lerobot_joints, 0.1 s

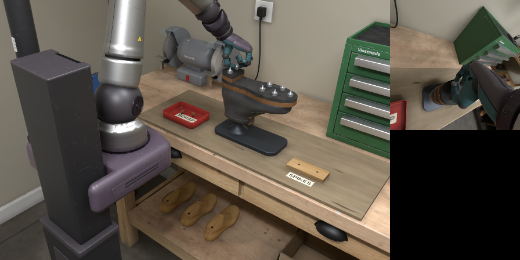R joints -15 19 -9 105 -40 35 73, 561 -1 240, 0 0 -100, 81 -59 0, 4, tips 17 34 107, 18 61 108, 6 44 74, -10 40 66, -21 39 60. Torso joints 774. Base. Camera -453 -669 727, 66 55 -51, 65 -76 1
{"j1.pos": -15.3, "j2.pos": 18.7, "j3.pos": -9.1, "j4.pos": 105.1, "j5.pos": -40.2, "j6.pos": 34.9, "j7.pos": 72.7, "grip.pos": 4, "thumb_x.pos": 17.2, "thumb_y.pos": 33.6, "thumb_z.pos": 107.0, "index_x.pos": 18.1, "index_y.pos": 60.8, "index_z.pos": 108.4, "middle_x.pos": 6.2, "middle_y.pos": 43.5, "middle_z.pos": 74.1, "ring_x.pos": -9.9, "ring_y.pos": 40.5, "ring_z.pos": 66.1, "little_x.pos": -21.1, "little_y.pos": 39.4, "little_z.pos": 59.7, "t1.pos": 774.2, "forward.pos": 0.0, "left.pos": 0.0, "turn_left.pos": 0.0}

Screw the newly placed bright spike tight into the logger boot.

{"j1.pos": -20.4, "j2.pos": 23.9, "j3.pos": -10.9, "j4.pos": 98.0, "j5.pos": -39.6, "j6.pos": 52.0, "j7.pos": 93.3, "grip.pos": 0, "thumb_x.pos": 18.1, "thumb_y.pos": 36.6, "thumb_z.pos": 104.0, "index_x.pos": 19.1, "index_y.pos": 52.8, "index_z.pos": 104.4, "middle_x.pos": 6.2, "middle_y.pos": 43.5, "middle_z.pos": 71.1, "ring_x.pos": -9.9, "ring_y.pos": 40.5, "ring_z.pos": 64.1, "little_x.pos": -21.1, "little_y.pos": 39.4, "little_z.pos": 57.6, "t1.pos": 774.1, "forward.pos": 0.0, "left.pos": 0.0, "turn_left.pos": 0.0}
